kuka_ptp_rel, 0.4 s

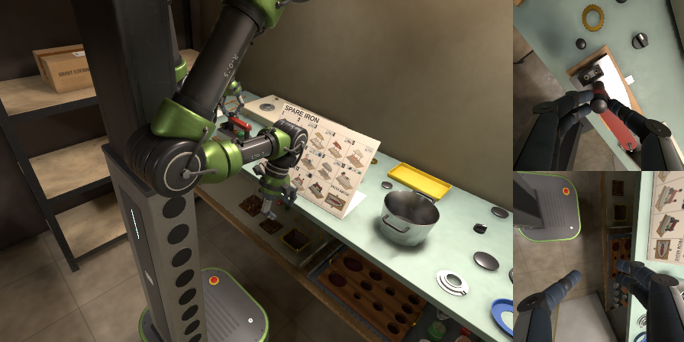R joints -3 -48 130 0 -104 1, 161 -217 164, 31 1 -95, 95 4 31, 49, tips 0 -34 146, 12 32 147, -12 32 147. L joints 32 2 92 37 -79 109, 469 390 148, 0 1 -100, 80 -60 -1, 21, tips 0 22 144, 12 -16 145, -12 -17 147. Torso joints 839. Base. Camera -364 -641 775, 57 58 -59, 73 -68 4

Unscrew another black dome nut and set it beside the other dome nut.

R: GRIP(49.5)
L: PTP_REL {A1 -0.84, A2 6.94, A3 -8.65, A4 -2.18, A5 -21.72, A6 -29.55}
L: GRIP(21.0)
L: SET_thumb({thumb_x 0.0, thumb_y 2.0, thumb_z 1.2})
L: SET_index({index_x 0.0, index_y 1.5, index_z 1.2})
